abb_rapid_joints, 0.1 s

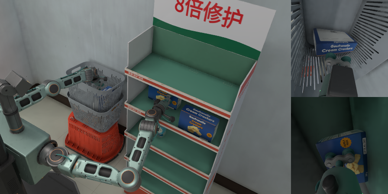R joints 103 81 100 99 24 18 6, 650 -524 975, 100 -1 0, 0 0 -100, 40. L joints 98 -11 27 20 39 -48 66, 805 103 653, 37 -6 -93, 93 5 37, 40. Torso joints 352. Camera -457 -984 1991, 66 37 -65, 52 -85 5
T_ROB_R: MoveAbsJ [103.4,80.9,99.7,99.2,24.2,18.1,5.7], vmax, fine, tool0;
T_ROB_R: g_MoveTo 40.0;
T_ROB_L: MoveAbsJ [98.3,-10.9,26.7,19.7,38.8,-47.7,66.0], vmax, fine, tool0;
T_ROB_L: g_MoveTo 40.0;
Set_torso [352.3];

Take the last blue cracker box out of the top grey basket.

T_ROB_R: MoveAbsJ [103.5,80.9,99.8,99.3,24.3,18.1,5.7], vmax, fine, tool0;
T_ROB_L: MoveAbsJ [96.6,-10.4,26.5,22.0,35.9,-44.1,68.6], vmax, fine, tool0;
